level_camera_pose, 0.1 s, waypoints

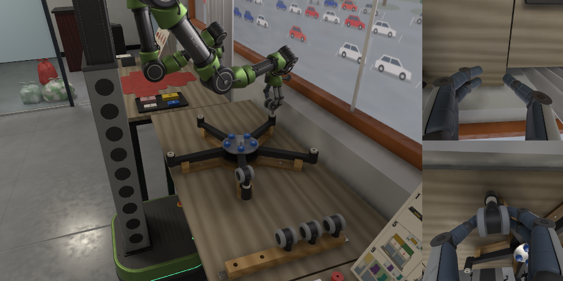R 263 588 1342, -4 100 -7, 40 -5 -91, 41, tips 0 -29 144, 12 30 146, -12 30 146. L 23 518 1611, 9 99 8, -21 -5 98, 36, tips 0 27 145, 12 -26 146, -12 -27 147. Base. Camera 740, -2 50 86, 100 3 0
R566647585496600493540495409041t500500500i500500500m500500500 L506630653509599508479495598036t500500500i500500500m500500500 B500500500

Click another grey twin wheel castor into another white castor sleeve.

R565649585496600493539495408027t500534486i500468488m500468487 L506630653509599507478495597036m500499500 B500499500
